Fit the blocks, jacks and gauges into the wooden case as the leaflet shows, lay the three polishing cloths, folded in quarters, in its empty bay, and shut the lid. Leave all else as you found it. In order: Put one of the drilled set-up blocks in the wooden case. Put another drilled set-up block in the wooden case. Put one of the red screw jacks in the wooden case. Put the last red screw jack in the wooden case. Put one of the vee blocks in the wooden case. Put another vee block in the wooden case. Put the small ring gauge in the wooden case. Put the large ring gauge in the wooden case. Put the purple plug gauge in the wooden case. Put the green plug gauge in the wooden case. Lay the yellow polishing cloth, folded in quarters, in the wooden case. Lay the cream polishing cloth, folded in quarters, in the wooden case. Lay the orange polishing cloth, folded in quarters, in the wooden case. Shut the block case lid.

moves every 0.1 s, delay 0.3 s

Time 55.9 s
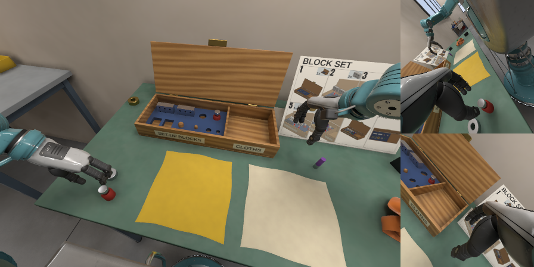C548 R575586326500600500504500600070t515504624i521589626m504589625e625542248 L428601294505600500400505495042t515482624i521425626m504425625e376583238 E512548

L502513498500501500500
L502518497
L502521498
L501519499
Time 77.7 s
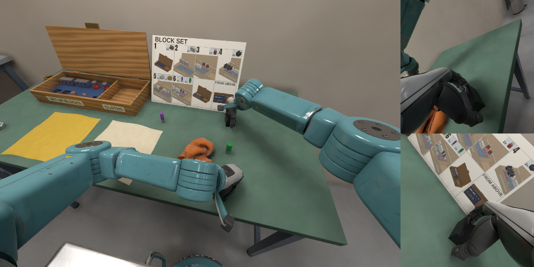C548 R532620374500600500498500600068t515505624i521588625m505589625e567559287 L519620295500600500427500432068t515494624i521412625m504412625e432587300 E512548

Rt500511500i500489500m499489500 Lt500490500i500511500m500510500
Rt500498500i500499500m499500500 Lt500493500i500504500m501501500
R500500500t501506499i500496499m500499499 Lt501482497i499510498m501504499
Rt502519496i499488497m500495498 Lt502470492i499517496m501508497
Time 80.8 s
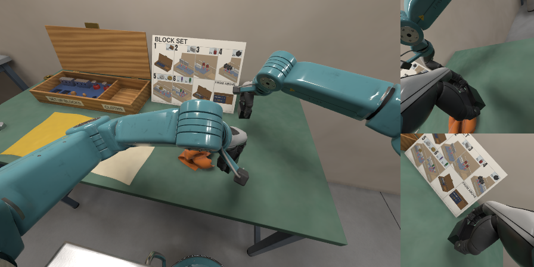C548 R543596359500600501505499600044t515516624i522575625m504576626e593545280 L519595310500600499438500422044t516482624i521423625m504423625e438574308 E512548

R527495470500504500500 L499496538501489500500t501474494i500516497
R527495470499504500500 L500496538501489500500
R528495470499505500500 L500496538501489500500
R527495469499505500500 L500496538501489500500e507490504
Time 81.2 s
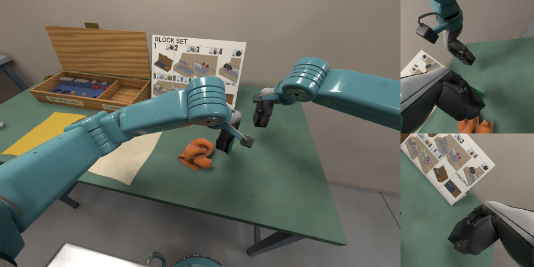C548 R555594346500600501510499599044t515516624i521575625m504576626e607544271 L519594326500600499451499413044t516482625i521423625m504423625e438572309 E512548

R527494470499504500500 L500496538501489500500e508489504
R526494471499504500500 L500496537500489500500e510489503
R523495475500504500500 L500496532500490500500e510492502
R518496480500503500500 L500496525501493500500t502475494e508493502
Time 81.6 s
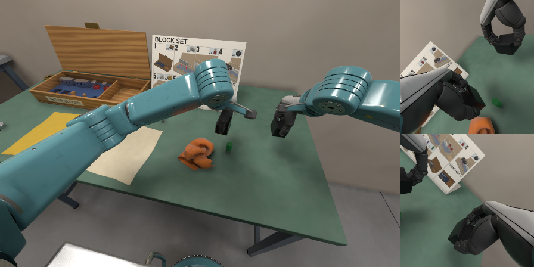C548 R566593333500600500517500599044t515516624i521575625m504576626e617543259 L519593343500600500466500406044t515482625i522423625m504423625e442568310 E512548

R512497486 L500497516501495500500e505496501
R507497492 L500497509501497499500e503497501
R503498496 L500497504
hold
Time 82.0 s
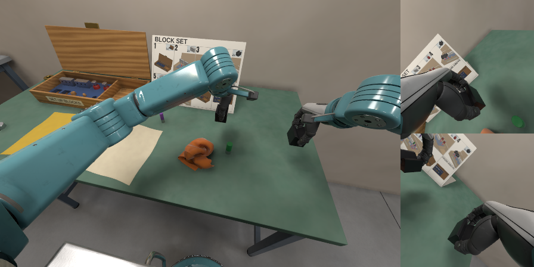C548 R574591325500600501521499598044t515516624i521575625m504576626e624543250 L519592354500600499477499403044t515482625i522423625m504423625e445565311 E512548

hold
hold
hold
hold
R500498499500501500500
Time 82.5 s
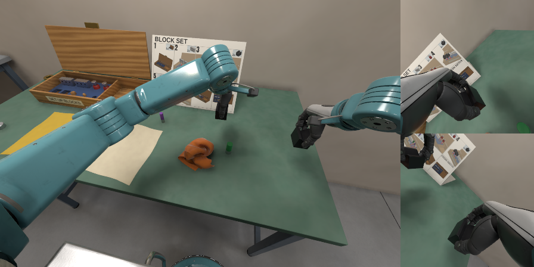C548 R575591324500600500521500598044t515516624i521575625m504576626e624543249 L519592355501600500478500402044t516482625i522423625m504423625e446565311 E512548

hold
R499498499500500500500
L499498499
hold
L500498499
B500503500
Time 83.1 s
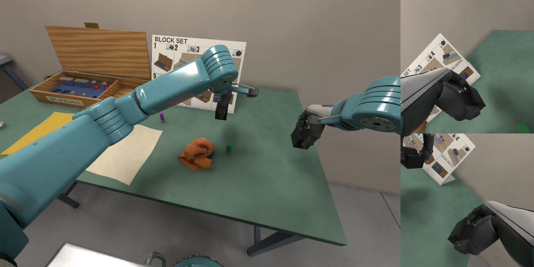C548 R575591324500600500522500598044t515516624i521575625m504576626e624543249 L519592355501600500478500402044t516482625i522423625m504423625e446565311 E512548

B501508500
B502513500
B502518500
B502523500
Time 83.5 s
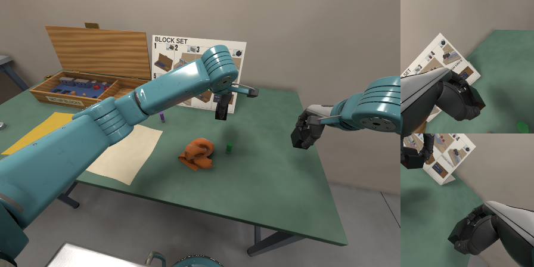C548 R575592324500600500521500598044t515516624i521575625m504576626e624543249 L519592355500600500478500402044t516482625i522423625m504423625e445565311 E512548

L499498499 B503528500
B504533500
B505538500
B505542500
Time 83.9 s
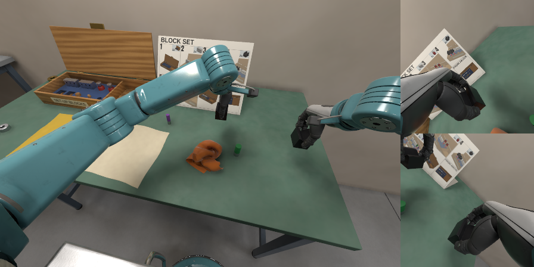C548 R575591324500600500521500598044t515516624i521575625m504576626e624543249 L519592355500600500478500402044t516482625i522423625m504423625e445565311 E512548

B505546500
B505550500
B506554500
B507557501
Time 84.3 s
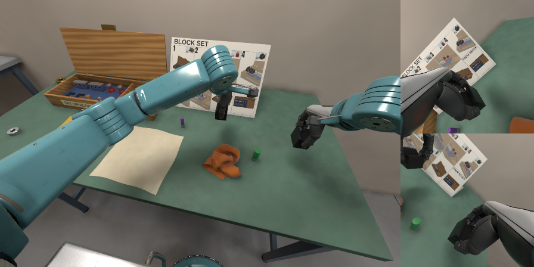C548 R575591324500600500521500598044t515516624i521575625m504576626e624543249 L519592355500600500478500402044t516482625i522423625m504423625e445565311 E512548

B507560501
B507563500
Lt503474494i499516497 B507566500
B508568500
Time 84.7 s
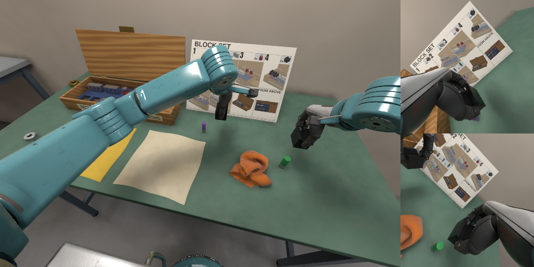C548 R575591324500600500521500598044t515516624i521575625m504576626e624543249 L519592355500600500478500402044t516482625i522423625m504423625e445565311 E512548

B508570500
R500498500 B508571500
B508572500
B508572500
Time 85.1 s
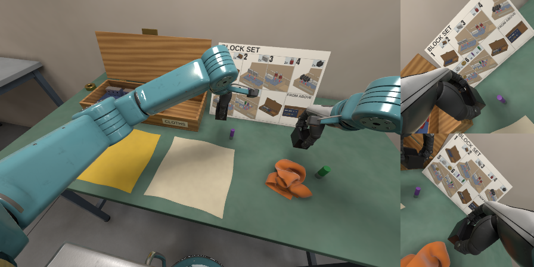C548 R575591324500600500521500598044t515516624i521575625m504576626e624543249 L519592355500600500478500402044t517482625i521423625m504423625e445565311 E512548

B508573500
B508573501
B508572501
Lt501474493 B508571500
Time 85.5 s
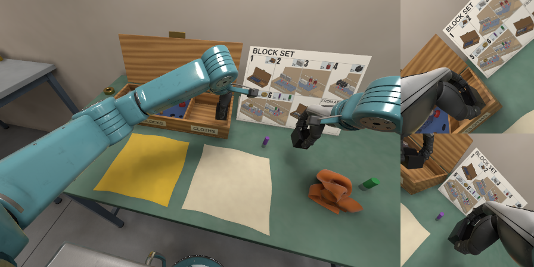C548 R575591324500600500521500598044t515516624i521575625m504576626e624543249 L519592355500600500478500402044t517482625i521423625m504423625e445565311 E512548

Rt503525494m500491497 B508570500
B508568500
B508566500
Lt500473493i499517497m501510497 B508564500
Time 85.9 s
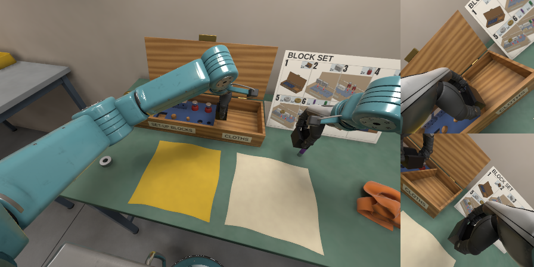C548 R575591324500600500522500598044t515516624i521575625m504576626e624543249 L519592355501600500478500402044t517482625i521423625m504423625e445565311 E512548

B507562500
B506559500
B506555500
B506551500
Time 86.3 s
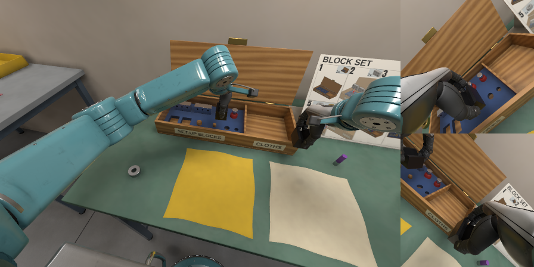C548 R575591324500600500522500598044t516516624i521576625m504576625e624543249 L519592355501600500478500402044t516482624i521423626m504423625e446565311 E512548

B506547500
B505543501
Rt501526494i499483496 Lt501474494 B504539501
B504535500
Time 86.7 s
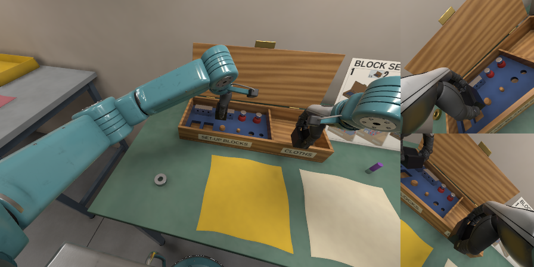C548 R575591324500600500522500598044t516516624i521576625m504576625e624543249 L519592355501600500478500402044t516482624i521423626m504423625e446565311 E512548

B503530500
B503525500
Lt502475494i500515497m500510497 B502520500
B502515500
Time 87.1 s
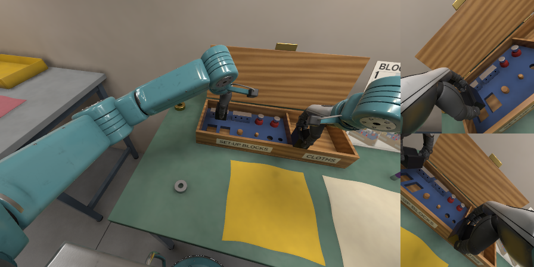C548 R575591324500600500522500598044t516517624i521576625m504576625e624543249 L519592355501600500478500402044t515482625i521423626m504423625e446565311 E512548

B501509500
hold
hold
L502500499
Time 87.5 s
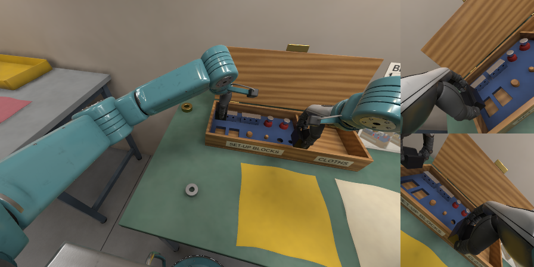C548 R575591324500600500522500598044t516517624i521576625m504576625e624543249 L519592355501600500478500402044t515482625i521423626m504423625e446565311 E512548

L502504500
L502510501
Rt500526494 L504514501
L505518500
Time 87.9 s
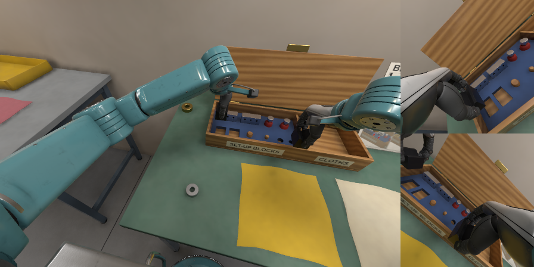C548 R575591324500600500522500598044t515517624i521576625m504576625e624543249 L519593355500600500478500402044t516482625i521423626m504423625e446566311 E512548

L504522500
L503523500
L501523500
L500520500
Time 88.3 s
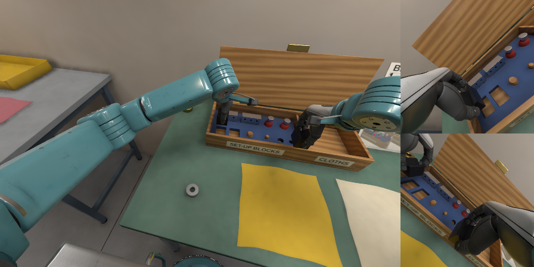C548 R575591324500600500522500598044t514517624i521576625m504576625e624543249 L521601356500600500478500402044t516482625i521423626m504423625e447570309 E512548

L500515500
L500509500
L500505499
L500501499500499501500
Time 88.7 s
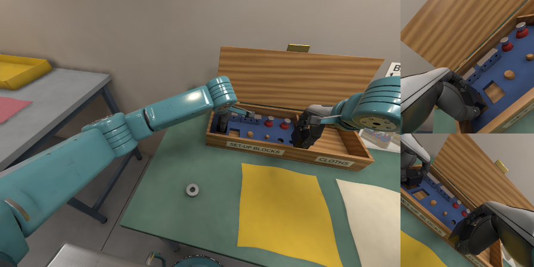C548 R575591324500600500521500598044t514517624i521576625m504576625e624543249 L521611356500600500478500402044t516482625i521423626m504423625e447574308 E512548

hold
hold
hold
hold
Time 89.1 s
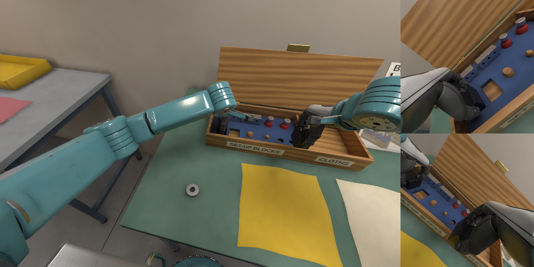C548 R575591324500600500521500598044t514517624i521576625m504576625e624543249 L522613356500600500479500402044t516482625i521423626m504423625e448575307 E512548

hold
L499498500
L499499500501501500500
L498500500
L498502500501501501500
L499503501
L500503500
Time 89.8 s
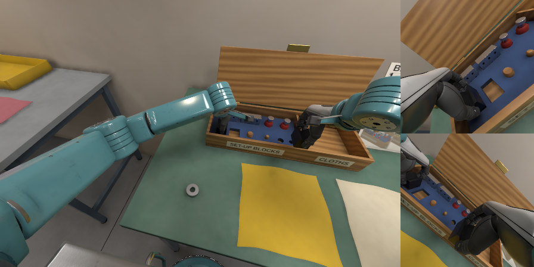C548 R575591324500600500521500598044t514517624i521576625m504576625e624543249 L521613356500600501478500402044t516482625i521423626m504423625e447575307 E512548

L500502499
L500503499
L500503500
L500503500
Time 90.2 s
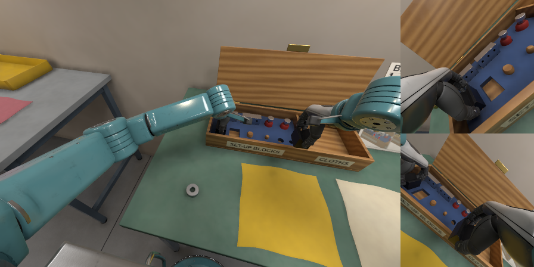C548 R575591324500600500522500598044t514517624i521576625m504576625e624543249 L521615356499600501477501403044t516482625i521423626m504423625e447576307 E512548

Rt503526494m500490497 L500503499
L500503499
L500502500
L500503500e499499501
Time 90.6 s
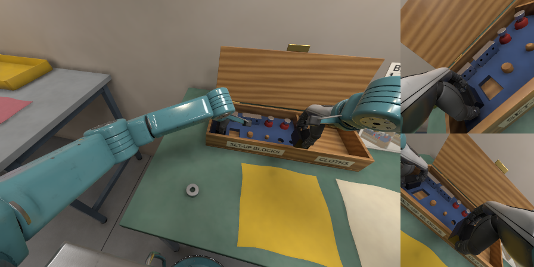C548 R575591324500600500522500598044t514517624i521576625m504576625e624543249 L521617356499600501477501403044t516482625i521423626m504423625e447577306 E512548

Le498499501
L499498500
hold
Lt502474493m500510497
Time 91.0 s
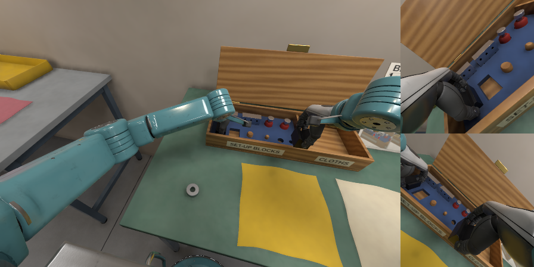C548 R575591324500600500521500598044t515517624i521576625m503576625e624543249 L521617357499600501477501403044t515483625i521424626m504423625e447576307 E512548

hold
hold
hold
L500500499t501487498i500508499m500505499
L500501499t500500501i500500501m500501500
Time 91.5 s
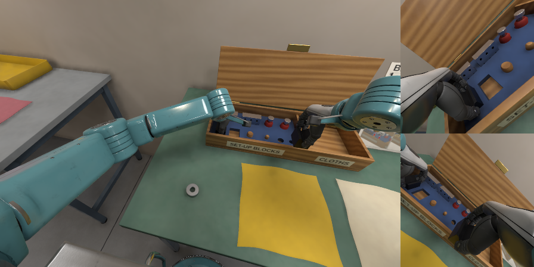C548 R575591324500600500521500598044t515517624i521576625m503576625e624543249 L521617356499600501477501403044t516482624i521423626m504423625e447576307 E512548

Lt500501500i500499500m500499500
L499500499t500501500i500499500m500498500
L499498499t500502499i500498499
L499493499t500502500i500498500m500498500
L500486499t500505500i500495500m500495500
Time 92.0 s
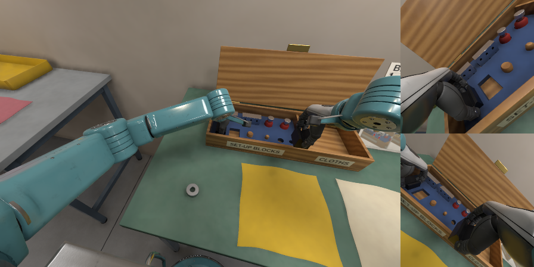C548 R575591324500600500522500598044t515517624i521576625m503576625e624543249 L521617356499600501477501403048t516484625i521421626m504421626e447576307 E512548

L500480499i500496500
L500475500t499502500i500499500m500498500
L500474500m500501500
Rt501526494 L500482500
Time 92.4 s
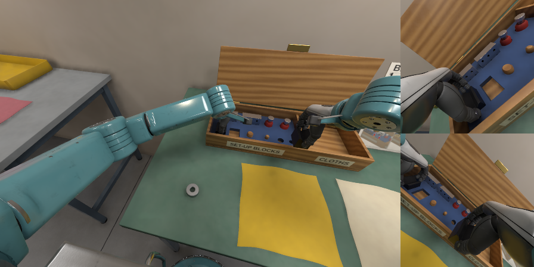C548 R575591324500600500521500598044t515517624i521576625m503576625e624543249 L521612356499600501477501403057t516488624i521417626m504417626e447574308 E512548

hold
hold
hold
hold
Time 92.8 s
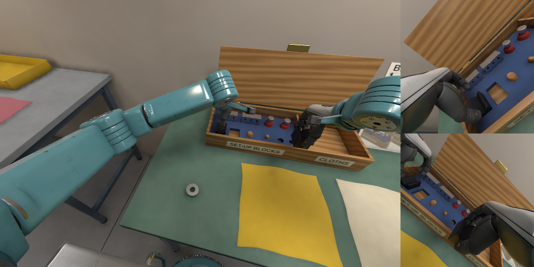C548 R575591324500600500521500598044t515517624i521576625m503576625e624543249 L521605356499600501477501403057t515489624i521418626m504417626e447571309 E512548

R496498502 L498496500t500503500i500497500m500497500
R492498505 L495491501t500508500i500492500m500492500
R486498510 L490485503
R481498513 L486482506
R476498517 L481484514
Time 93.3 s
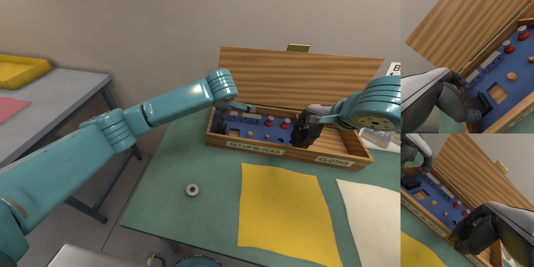C548 R574591325500600500522500598044t514517624i521576625m503576625e623543251 L520603356499600501477501403063t515492624i521414626m504414626e446571309 E512548

R472498520 L476488523501500499500
R470499521 L474494528
R470499521 L475498530
R470498521 L476500530501500500500
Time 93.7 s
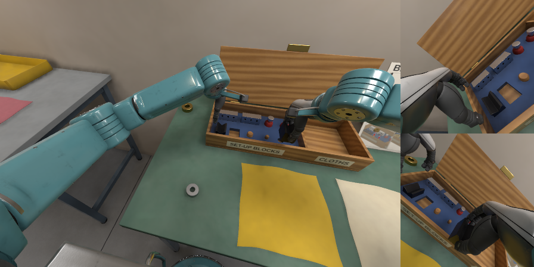C548 R564591332500600500522500598044t514517624i521576625m503576625e616543261 L512597362499600502477501403072t515497624i521410626m504410626e441568311 E512548

R471498521 L476500531
R470498521 L476500531501499499500
R470499521 L476500530
R470500521 L476500530502500499500
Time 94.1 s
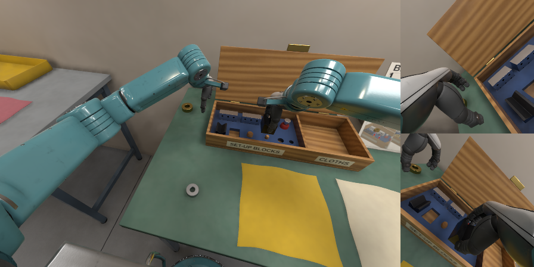C548 R552591341500600500522500598044t514517624i521576625m503576625e605543272 L502596375500600502477502403072t515497624i521410626m504410626e436566311 E512548

R472503520 L476500530
R476512517 L476504530
R482522513 L478509528501500500500
R490529508 L485520521
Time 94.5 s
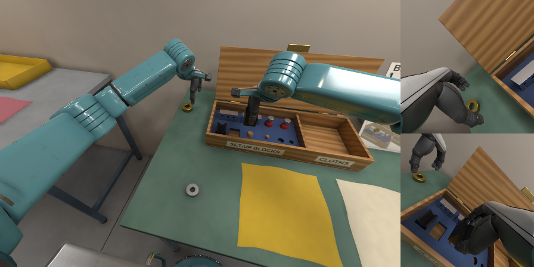C548 R539592350500600500522500598044t514517624i521576625m503576625e592543281 L492597388501600504478504403072t515497624i521410626m504410626e435563312 E512548

R496532503 L491529512502499500500
R499528500 L496530505
R500522499 L499525501
R500514500 L500517500
